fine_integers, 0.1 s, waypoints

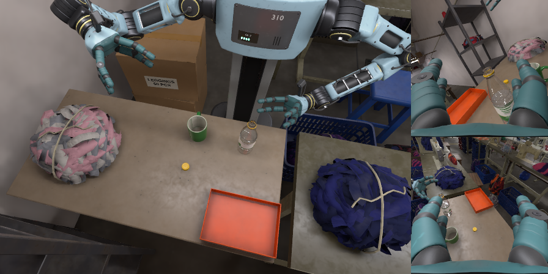R 425 -314 450, 47 80 -37, 88 -47 10, 112, tips 19 -66 131, 19 66 131, -19 66 131, -19 -66 131. L 318 91 230, 61 -76 22, -61 -62 -48, 112, tips 19 66 131, 19 -66 131, -19 -66 131, -19 66 131. Camera 786 -20 914, -43 -12 -90, -23 97 -2
42542,-31351,44953,-18941,-12270,-13621,11170,1857,-6583,13116,1857,6567,13122,-1857,6567,13122,-1857,-6567,13122,31834,9131,22971,13690,-11711,22006,11170,1858,6605,13107,1857,-6609,13104,-1857,-6611,13104,-1857,6599,13109

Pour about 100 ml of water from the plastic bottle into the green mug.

42589,-31328,44988,-18940,-12285,-13628,11170,1857,-6583,13117,1857,6567,13123,-1857,6567,13122,-1857,-6567,13123,30209,9621,17830,16911,-8251,17915,11170,1858,6612,13103,1857,-6616,13100,-1857,-6616,13100,-1857,6616,13100
